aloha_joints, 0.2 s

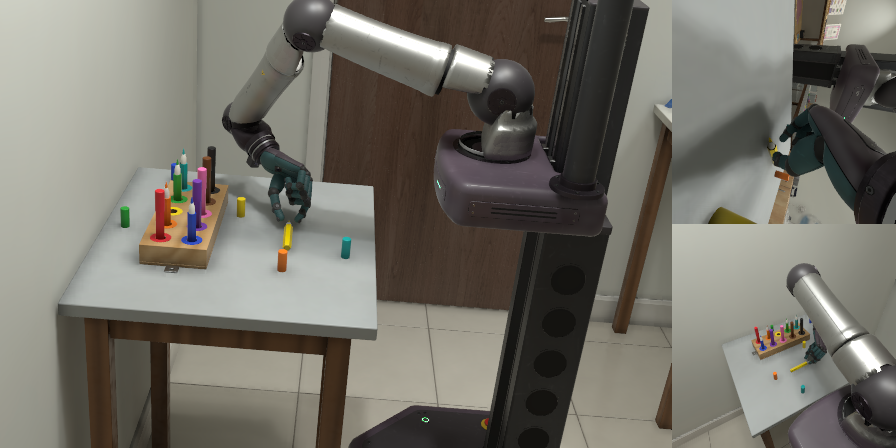R joints 6 76 -32 75 -140 -103 -72, 420 -81 27, -2 79 -61, -100 -3 0, 9, tips 15 30 124, 15 64 126, 6 43 74, -10 40 66, -21 39 59. Torso joints 701. Base. Camera 344 1515 790, -1 -90 -44, -100 -3 8
[0.101, 1.322, -0.566, 1.310, -2.443, -1.801, -1.265, 0.09, 0.015, 0.030, 0.124, 0.015, 0.064, 0.126, 0.006, 0.043, 0.074, -0.010, 0.040, 0.066, -0.021, 0.039, 0.059, 0.701, 0.000, 0.000, 0.000]

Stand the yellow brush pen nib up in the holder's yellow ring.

[0.107, 1.359, -0.556, 1.279, -2.441, -1.791, -1.269, 0.04, 0.015, 0.032, 0.124, 0.016, 0.059, 0.125, 0.006, 0.044, 0.074, -0.010, 0.040, 0.066, -0.021, 0.039, 0.059, 0.701, 0.000, 0.000, 0.000]
